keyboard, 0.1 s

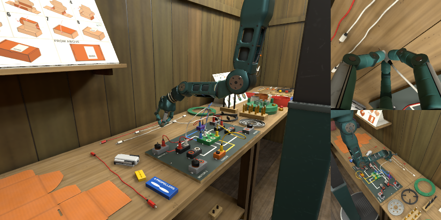R -29 335 938, -29 94 16, 83 33 -45, 9, tips 0 -11 150, 12 7 151, -12 7 151. Base. Camera 396, -1 27 96, 100 3 0

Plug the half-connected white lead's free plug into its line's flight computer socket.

> r3 x9 thumb 0 1 -1 index -1 -1 -1 middle 1 0 -1
